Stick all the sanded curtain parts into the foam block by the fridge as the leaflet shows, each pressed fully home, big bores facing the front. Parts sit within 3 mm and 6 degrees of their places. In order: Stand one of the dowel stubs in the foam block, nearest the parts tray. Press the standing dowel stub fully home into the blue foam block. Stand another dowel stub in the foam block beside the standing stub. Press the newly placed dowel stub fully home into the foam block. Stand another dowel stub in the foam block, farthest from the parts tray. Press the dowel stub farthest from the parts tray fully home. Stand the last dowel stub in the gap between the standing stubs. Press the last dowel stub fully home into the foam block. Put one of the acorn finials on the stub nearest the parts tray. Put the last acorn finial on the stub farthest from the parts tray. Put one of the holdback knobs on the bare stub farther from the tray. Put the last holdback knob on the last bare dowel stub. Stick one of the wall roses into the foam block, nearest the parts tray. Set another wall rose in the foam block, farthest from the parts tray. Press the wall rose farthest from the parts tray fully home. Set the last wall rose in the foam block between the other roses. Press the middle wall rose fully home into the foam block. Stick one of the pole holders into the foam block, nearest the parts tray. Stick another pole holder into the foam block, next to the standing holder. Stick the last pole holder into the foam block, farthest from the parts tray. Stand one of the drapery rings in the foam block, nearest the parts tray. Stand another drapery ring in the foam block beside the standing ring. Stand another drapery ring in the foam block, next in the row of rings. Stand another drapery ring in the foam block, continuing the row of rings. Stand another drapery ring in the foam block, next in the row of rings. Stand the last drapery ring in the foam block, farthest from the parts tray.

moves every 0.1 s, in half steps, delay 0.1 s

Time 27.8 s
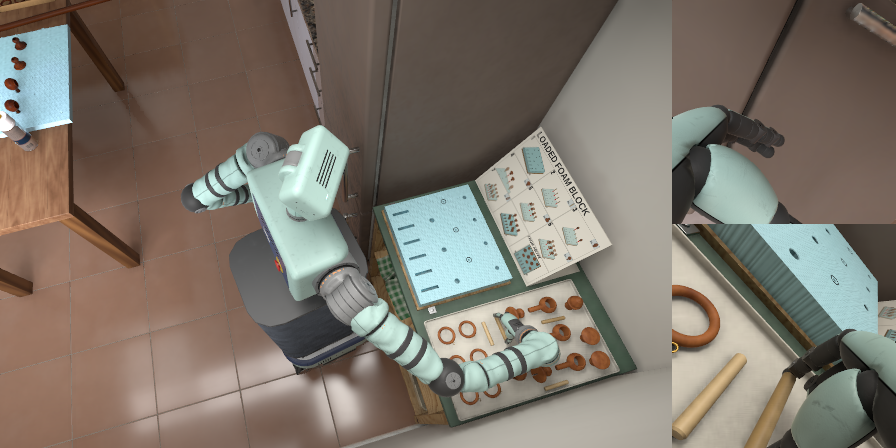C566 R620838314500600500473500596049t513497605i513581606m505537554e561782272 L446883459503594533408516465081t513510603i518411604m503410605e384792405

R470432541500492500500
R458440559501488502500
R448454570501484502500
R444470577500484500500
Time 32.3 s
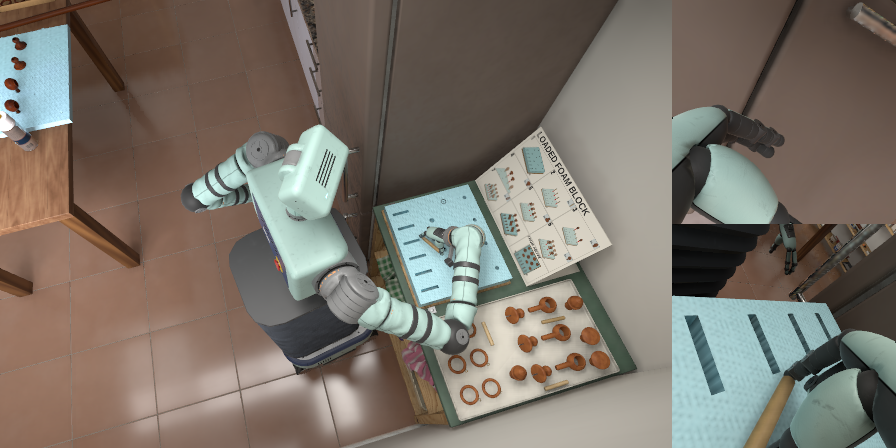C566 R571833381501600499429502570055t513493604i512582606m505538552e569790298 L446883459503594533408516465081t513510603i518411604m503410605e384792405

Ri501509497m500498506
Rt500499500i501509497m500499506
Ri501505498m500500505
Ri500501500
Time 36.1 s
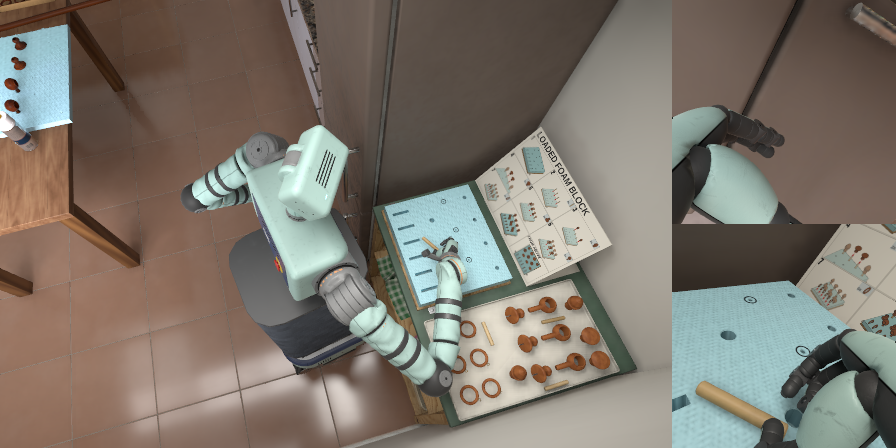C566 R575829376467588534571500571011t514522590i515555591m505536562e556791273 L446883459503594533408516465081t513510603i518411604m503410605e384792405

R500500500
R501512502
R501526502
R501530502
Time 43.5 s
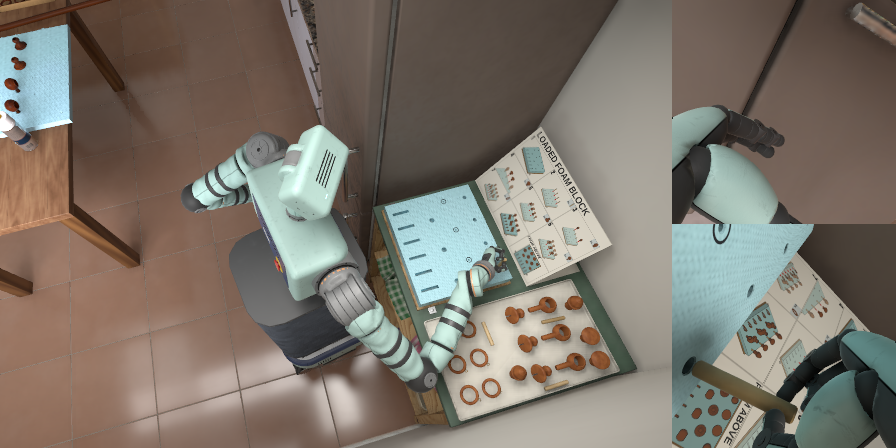C566 R624819361587549503498497600002t515528590i515548592m506537556e549802276 L446883459503594533408516465081t513510603i518411604m503410605e384792405

hold
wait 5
R500500500
R500502500
R500504500
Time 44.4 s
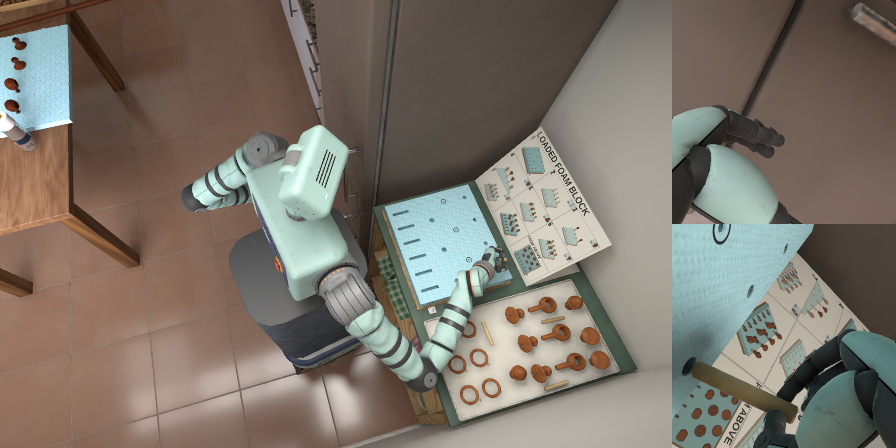C566 R624819361587549503499497600002t515528590i515548592m506537555e549802276 L446883459503594533408516465081t513510603i518411604m503410605e384792405

R500504500
R500506500
R500506500
hold
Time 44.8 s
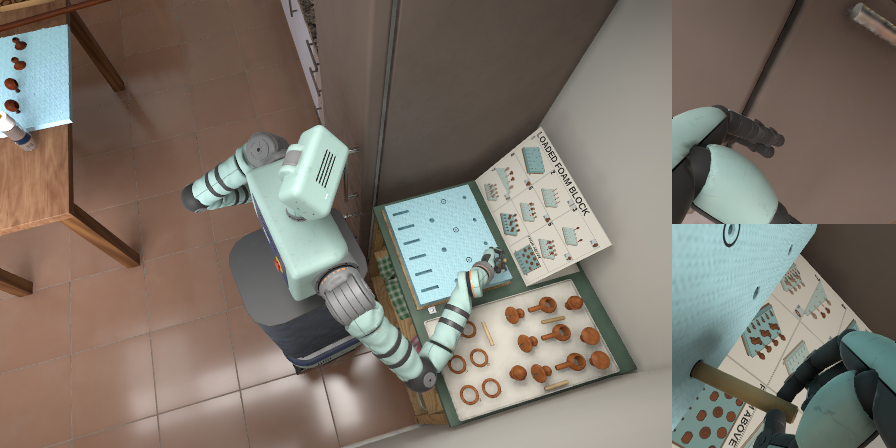C566 R625821361587549503498497600002t515528590i515548592m506537555e549802276 L446883459503594533408516465081t513510603i518411604m503410605e384792405

hold
R498498501
hold
R500498500
R500504500
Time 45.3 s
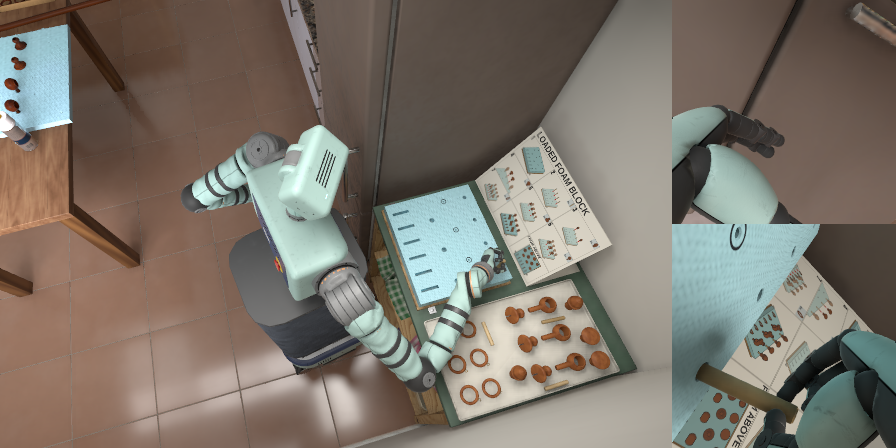C566 R624821361587549503498497600002t515528590i515548592m506537555e548803276 L446883459503594533408516465081t513510603i518411604m503410605e384792405

R500512500
R500514500
R499514502
R499508502
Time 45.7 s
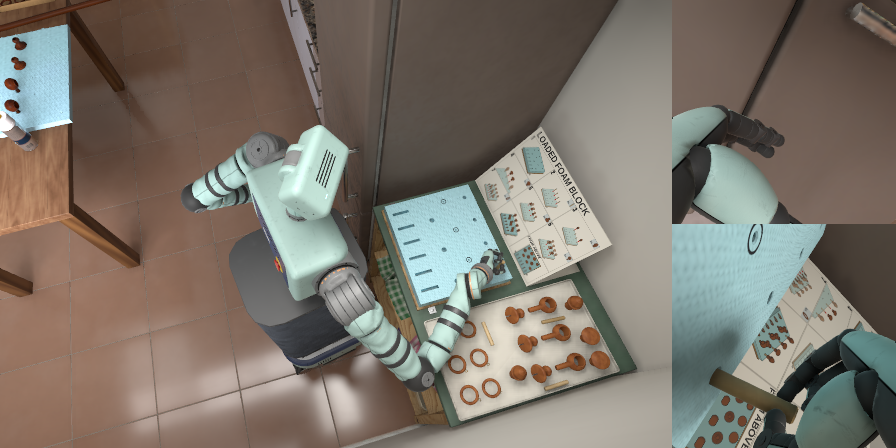C566 R625824361587549503499497600002t515528590i515548592m506537555e548804276 L446883459503594533408516465081t513510603i518411604m503410605e384792405

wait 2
Rt500502499i500498499
Rt501500500i500499500
Rt500499500i500501500
Rt500498500i500502500
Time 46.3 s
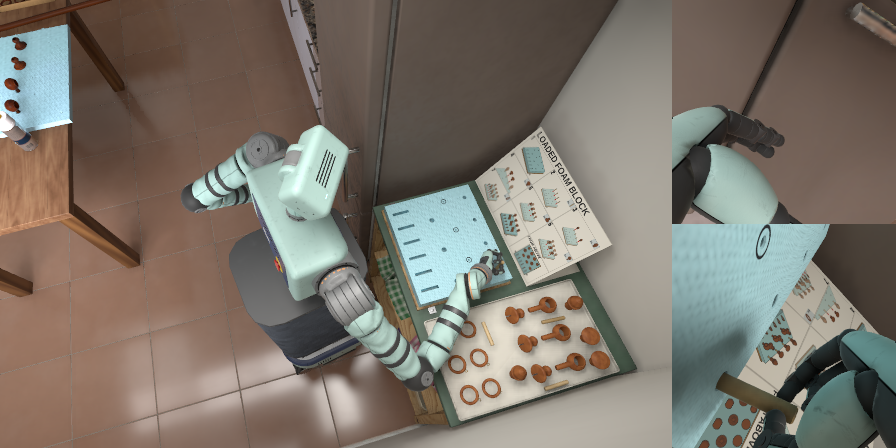C566 R625825361587549503499497600003t515527590i515548592m506537555e547804277 L446883459503594533408516465081t513510603i518411604m503410605e384792405

Rt500498500i500503500
Rt500497500i500503500
Ri499504500m500500502
Rt499500500m500500504
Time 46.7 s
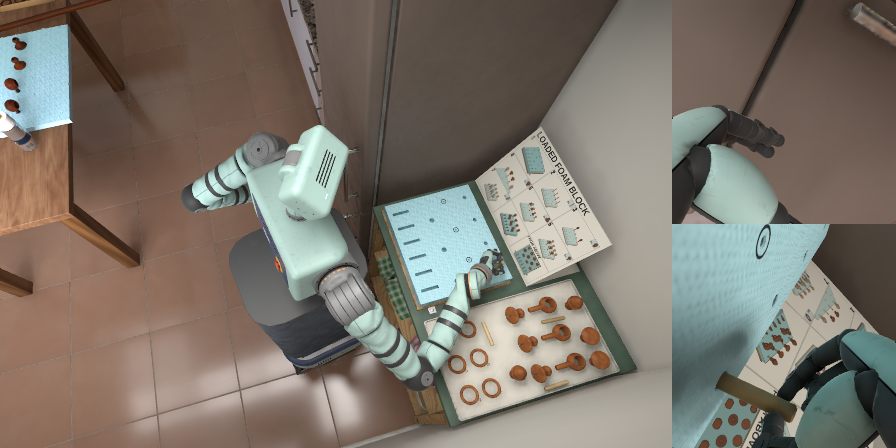C566 R625825361587549503499497600007t515525590i515551592m506537555e547804277 L446883459503594533408516465081t513510603i518411604m503410605e384792405

R500494500m500500505
R500486500m500500505
R499478498
R501476498
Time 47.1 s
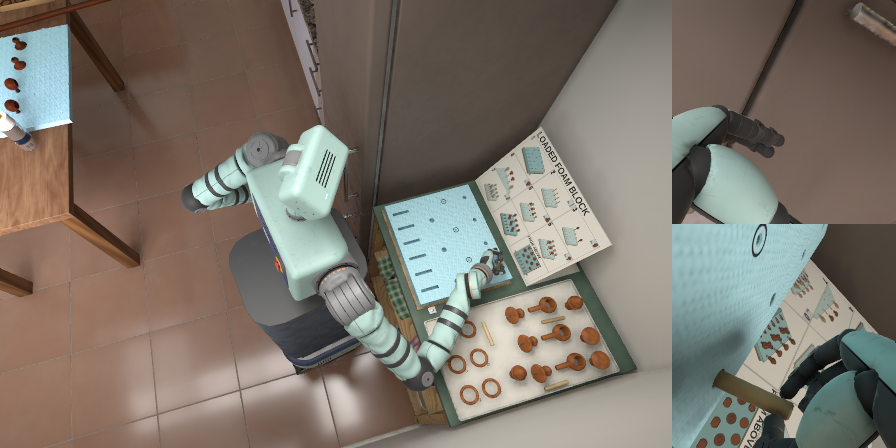C566 R625824361587549503498497600008t514525590i515554592m506537560e548804277 L446883459503594533408516465081t513510603i518411604m503410605e384792405

R502480499
R500488500
hold
hold
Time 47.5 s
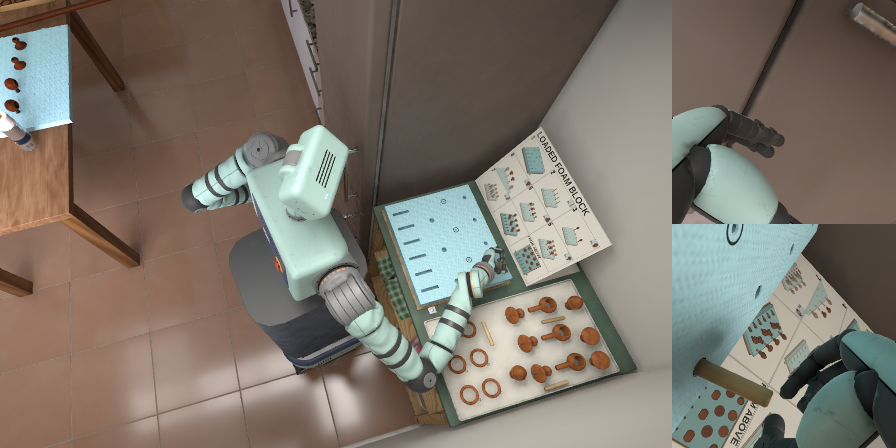C566 R625820361587549503498497600008t514525590i515554592m506537562e549802276 L446883459503594533408516465081t513510603i518411604m503410605e384792405

Rt500502500i500497500
Rt500504500i501495500
Rt500504500i501495500
Ri501495500
Ri500495500
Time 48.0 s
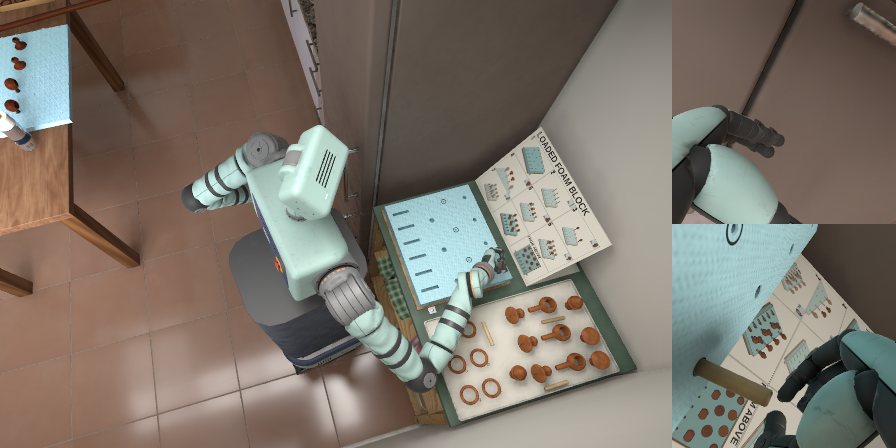C566 R625820361587549503498497600003t514528590i515550592m506537562e549802276 L446883459503594533408516465081t513510603i518411604m503410605e384792405

Rt500502500i500495500
Rt500503500i500495499
Rt500504500
R501498502t500504500
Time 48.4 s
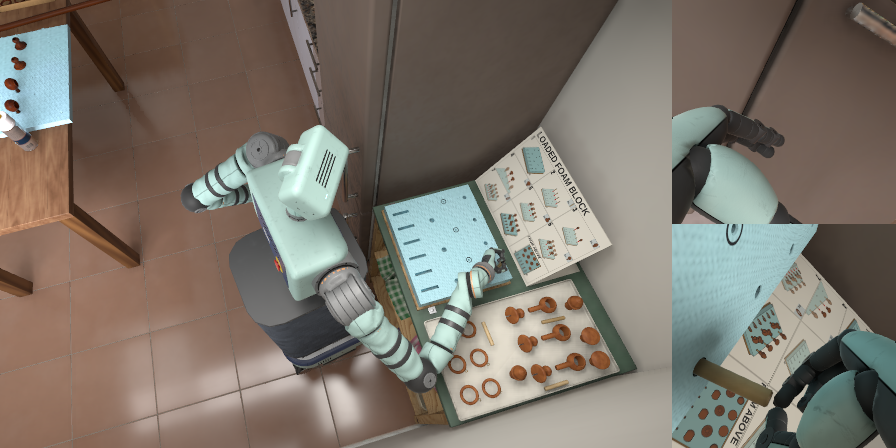C566 R625820361587549503499497600000t514530590i516544592m506537562e549802276 L446883459503594533408516465081t513510603i518411604m503410605e384792405

R501506502t500504500i500499500
R501512502t500504500
R502516499t500501499i500498499
R502524499t501507496i501492496m500500499
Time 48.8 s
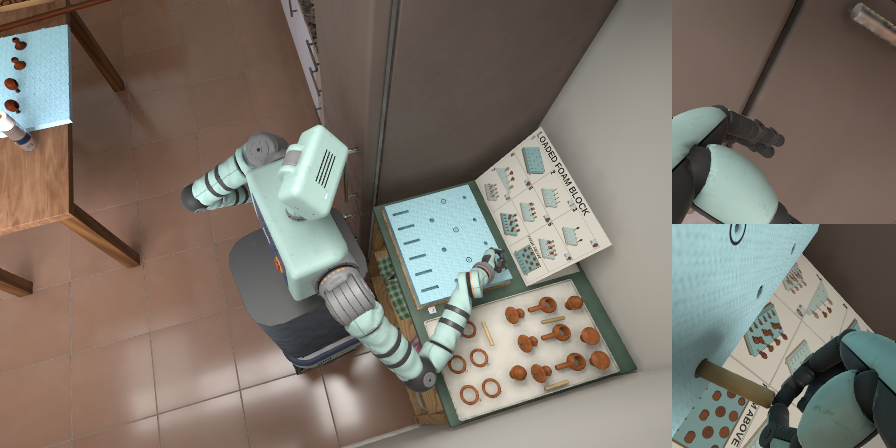C566 R625821361588548503499497600000t514534591i516543592m506537562e549802276 L446883459503594533408516465081t513510603i518411604m503410605e384792405

Rt503512492i503488492m500500497
R504524499t503514490i503486490
Rt503514491m500500497
Rm500500497
